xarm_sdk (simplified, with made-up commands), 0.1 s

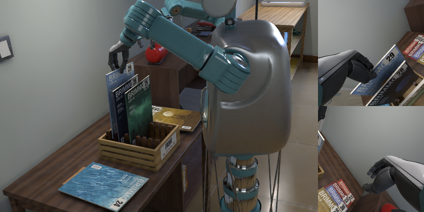R 441 -377 391, 17 -1 -99, 99 0 17, 30, tips 15 24 125, 21 69 126, 4 69 126. L 493 -91 366, 3 8 -100, -92 40 0, 0, tips 15 -42 123, 21 -57 124, 4 -55 124. Base. Camera 61 1285 842, 18 -89 -41, -98 -17 -6
right.set_servo_cartesian([441.2, -377.5, 391.1, 170.1, 0.3, 90.0])
right.set_gripper_position(266)
right.move_thumb(14.9, 24.0, 124.6)
right.move_index(21.5, 69.3, 125.9)
right.move_middle(4.1, 68.8, 125.8)
left.set_servo_cartesian([492.9, -90.8, 365.6, 179.9, 5.0, -113.5])
left.set_gripper_position(0)
left.move_thumb(15.5, -41.7, 122.8)
left.move_index(21.0, -57.0, 123.7)
left.move_middle(4.1, -55.3, 124.1)
base.move(0.0, 0.0, 0.0)

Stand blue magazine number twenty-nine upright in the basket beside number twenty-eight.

right.set_servo_cartesian([441.0, -377.6, 391.5, 170.1, 0.3, 90.0])
right.set_gripper_position(269)
right.move_thumb(15.1, 24.0, 124.6)
right.move_index(21.4, 69.4, 125.9)
right.move_middle(4.1, 68.9, 125.8)
left.set_servo_cartesian([491.3, -96.0, 364.6, 179.9, 5.0, -113.5])
left.move_thumb(14.1, -53.6, 117.9)
left.move_index(20.7, -50.6, 121.4)
left.move_middle(4.6, -51.0, 121.7)
base.move(0.1, 0.1, 0.0)
